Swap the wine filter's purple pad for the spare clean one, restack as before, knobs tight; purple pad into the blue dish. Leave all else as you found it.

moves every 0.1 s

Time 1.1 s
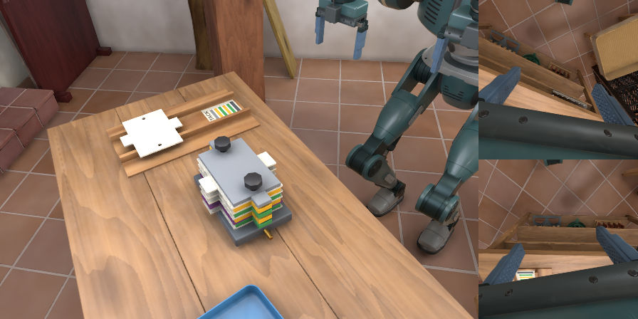C543 R555625481501600500566499425110e531583552 L603610414500600500567500425110e673569393

hold
B504500498
B513501494
B526502488
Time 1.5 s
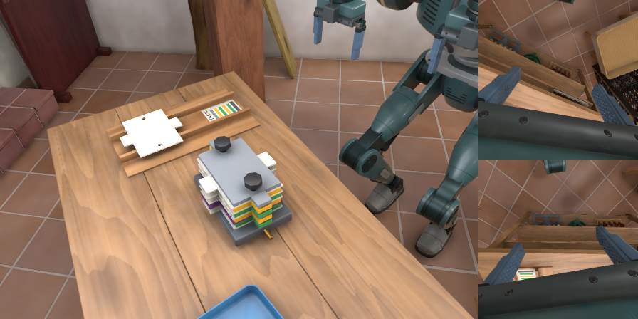C543 R553625480501600500566499425110e530583551 L600609413500600500566500425110e671569392

B540503482
B551504477
B559504473
B563504470
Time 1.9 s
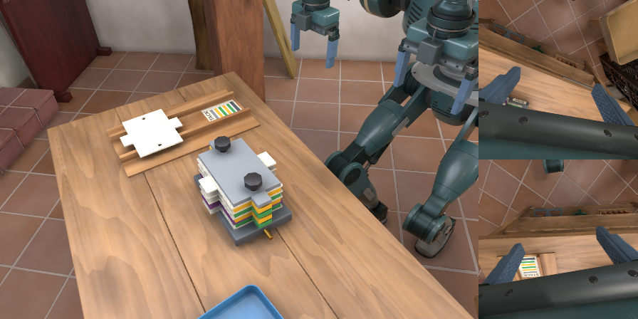C543 R535625472501600500560499420110e519583545 L577610401500600500560500420110e649569377

B565504469
B565504470
B561504472
B553503475
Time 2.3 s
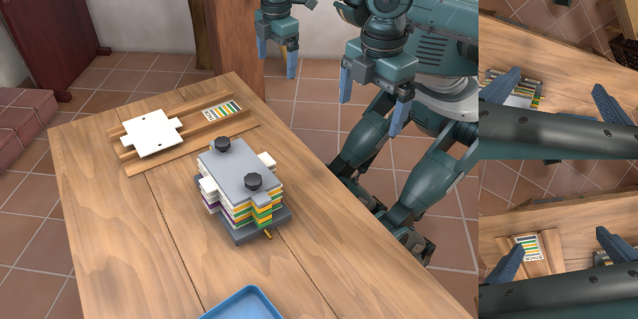C543 R512626463501600500553499415110e503583538 L548610389500600500553500415110e618569359

B543503479
B532502485
B520502491
hold
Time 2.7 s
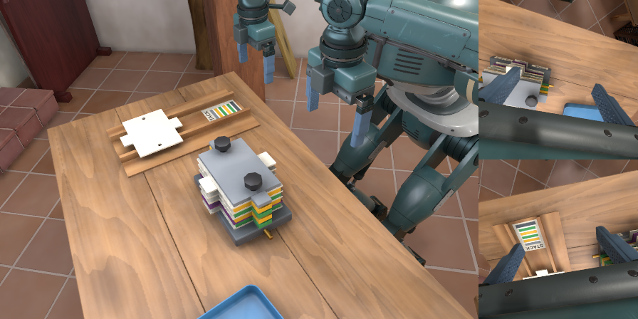C543 R502626461501600500550499413110e494583535 L535610385500600500550500413110e600569350

hold
hold
hold
hold
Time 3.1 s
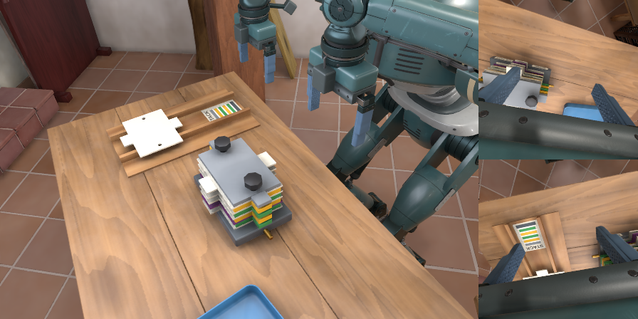C543 R503625461501600500550499413110e494583535 L536610385500600500550500413110e600569350

hold
L500501494500502500492
L500503486500504500477
L499505478500506500500
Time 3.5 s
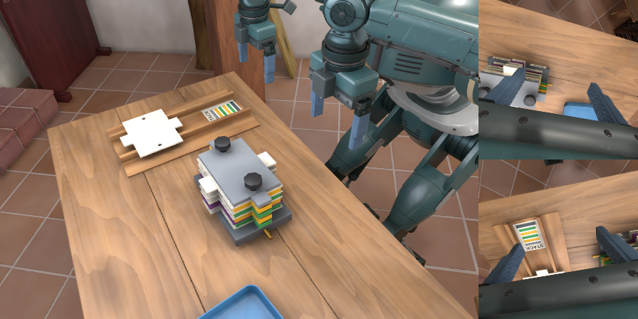C543 R502625461501600500550499413110e494583535 L535610383500600500547500412096e601570349

L499506473500507500476
L499506471500508500500
L499506471500508500479
L499506471500508500500
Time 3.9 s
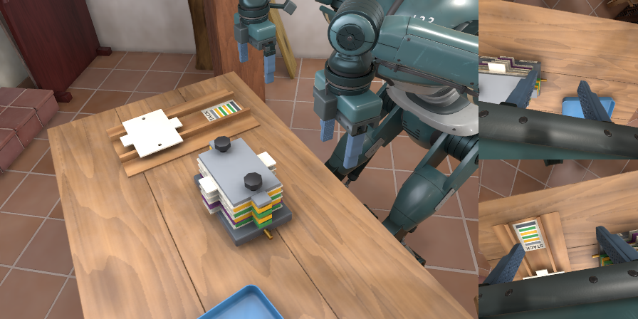C543 R502625461501600500550499413110e494583535 L535613371500600501537501407063e604574347

L500506471500507500486
L500505475499506500500
L499504482499505500500
L499502491
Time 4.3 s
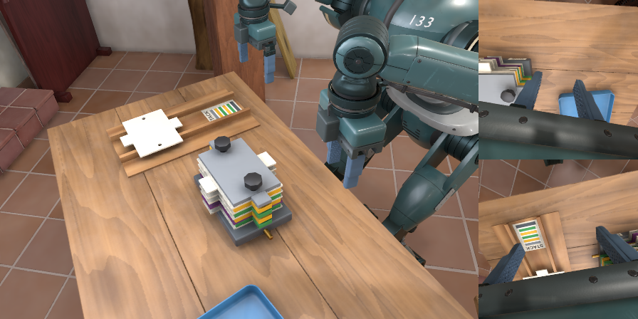C543 R502625461501600500550499413110e494583535 L535615360500600500528500404049e606577345

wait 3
L500500500
hold
hold
R499500499500502500500
R499500498500505500500
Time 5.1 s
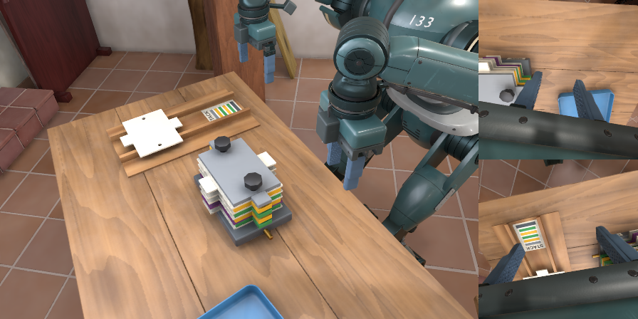C543 R502625461501600500549499413110e494583534 L535615360500600500528500404049e606577345

R498499497500507500500
R498499496500509500500
R497499495500512500500
R497498494500514500500
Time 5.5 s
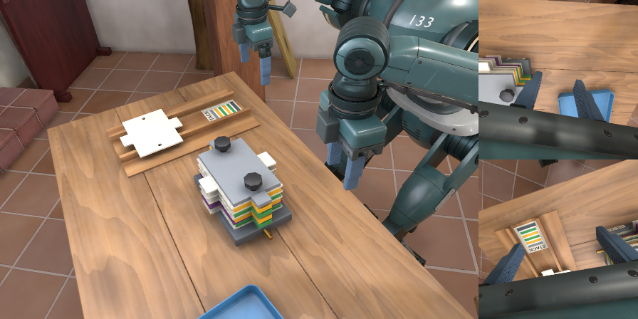C543 R502625459501600500539500408110e494582533 L535615360500600500528500404049e606577345

R496498493500517499500
R495498492500519499500
R495498491500521500500
R495498490500523500500
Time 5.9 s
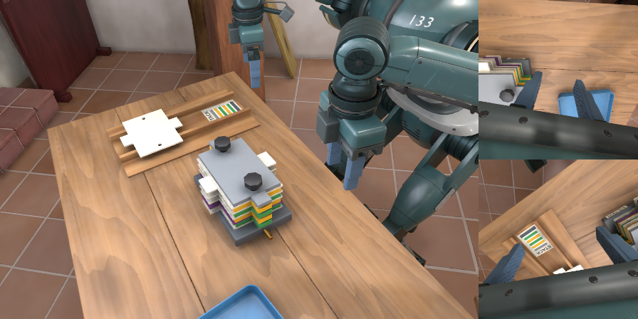C543 R499624456502600500511500401110e493581530 L535615360500600500528500404049e606577345

R494498489500525500500e498501489
R493498489501527499500 Le501496501
R494498488501529499500
R494497488501531500500
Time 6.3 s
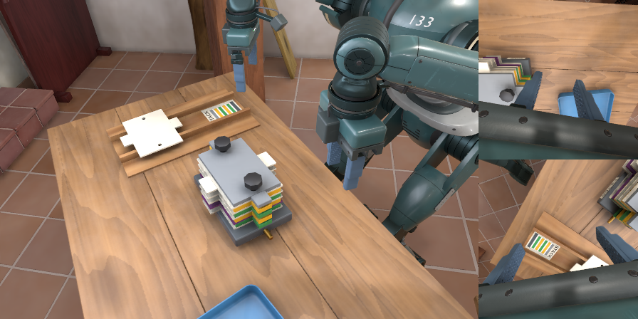C543 R497623451503600500472501404110e493580525 L535615360500600500528500404049e606576345

R493498487500532500500e499500487
R492498486500534500500e499500486
R493498485501535500500e499500485
R493497485501536500500
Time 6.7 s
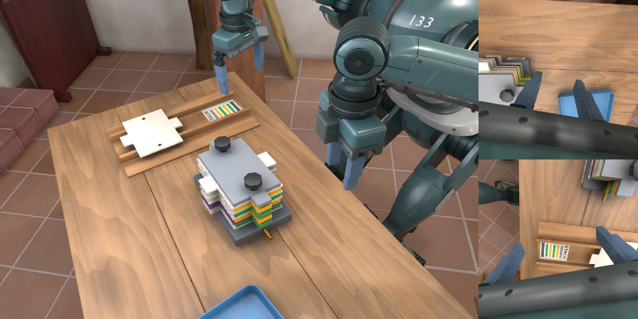C543 R494622445503600500430502428110e492580519 L535615360500600500528500404049e606576345

R493497485501538500500
R493497485501539501500
R493498484501539501500e501498483
R493498484501540501500e501500483
